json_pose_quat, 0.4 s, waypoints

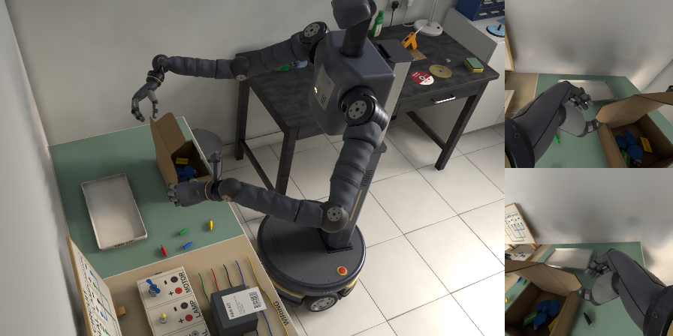R 713 -192 170, -13 77 -62, 98 18 2, 28, tips 15 25 124, 21 68 125, 4 68 125, -12 69 122, -28 71 109. L 646 172 170, 15 -77 -62, -98 -18 -2, 29, tips 15 -25 125, 21 -69 125, 4 -68 125, -13 -69 122, -27 -71 109. Base. Camera 767 1248 1366, -22 -66 -71, -97 24 8
{"right": {"position": [0.713, -0.192, 0.170], "rotation": [0.329, -0.573, -0.694, -0.287], "gripper": 0.028, "thumb": [0.015, 0.025, 0.124], "index": [0.021, 0.068, 0.125], "middle": [0.004, 0.068, 0.125], "ring": [-0.012, 0.069, 0.122], "little": [-0.028, 0.071, 0.109]}, "left": {"position": [0.646, 0.172, 0.170], "rotation": [0.274, 0.688, -0.579, 0.342], "gripper": 0.029, "thumb": [0.015, -0.025, 0.125], "index": [0.021, -0.069, 0.125], "middle": [0.004, -0.068, 0.125], "ring": [-0.013, -0.069, 0.122], "little": [-0.027, -0.071, 0.109]}, "base": [0.000, 0.000, 0.000]}

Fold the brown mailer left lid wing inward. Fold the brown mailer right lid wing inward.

{"right": {"position": [0.705, -0.151, 0.170], "rotation": [0.330, -0.573, -0.693, -0.287], "gripper": 0.019, "thumb": [0.015, 0.032, 0.123], "index": [0.021, 0.063, 0.125], "middle": [0.004, 0.066, 0.125], "ring": [-0.012, 0.066, 0.122], "little": [-0.028, 0.068, 0.109]}, "left": {"position": [0.653, 0.131, 0.171], "rotation": [0.274, 0.689, -0.579, 0.340], "gripper": 0.020, "thumb": [0.015, -0.032, 0.124], "index": [0.021, -0.066, 0.125], "middle": [0.004, -0.066, 0.125], "ring": [-0.013, -0.066, 0.122], "little": [-0.027, -0.068, 0.109]}}
